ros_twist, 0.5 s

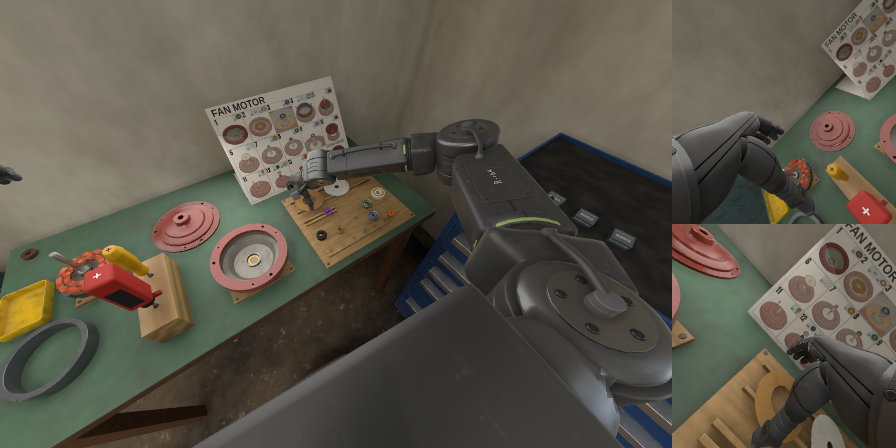R 606 -158 51, 4 1 -100, 97 25 4, 81, tips 12 -16 100, 18 95 100, 3 97 100, -11 98 97, -24 95 80. L 502 270 352, 0 0 -100, -100 0 0, 81, tips 13 10 103, 18 -89 104, 3 -90 105, -11 -90 102, -24 -88 86. Base. Camera 120 -33 566, 53 -27 -80, -46 -89 0

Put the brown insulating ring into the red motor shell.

right_twist: {linear: {x: 0.022, y: -0.039, z: -0.025}, angular: {x: 0.00, y: 0.00, z: 0.00}}
right_gripper: {position: 0.081}
right_thumb: {thumb_x: 0.000, thumb_y: -0.006, thumb_z: -0.001}
right_index: {index_x: 0.000, index_y: 0.005, index_z: -0.002}
right_middle: {middle_x: 0.000, middle_y: 0.003, middle_z: 0.000}
right_ring: {ring_x: 0.000, ring_y: 0.000, ring_z: 0.000}
right_little: {little_x: 0.000, little_y: 0.000, little_z: 0.000}
left_twist: {linear: {x: 0.000, y: -0.001, z: 0.000}, angular: {x: 0.00, y: 0.00, z: 0.00}}
left_gripper: {position: 0.081}
left_thumb: {thumb_x: 0.000, thumb_y: 0.000, thumb_z: 0.000}
left_index: {index_x: 0.000, index_y: 0.000, index_z: 0.000}
left_middle: {middle_x: 0.000, middle_y: 0.000, middle_z: 0.000}
left_ring: {ring_x: 0.000, ring_y: 0.000, ring_z: 0.000}
left_little: {little_x: 0.000, little_y: 0.000, little_z: 0.000}
cmd_vel: {linear: {x: 0.000, y: 0.000}, angular: {z: 0.000}}
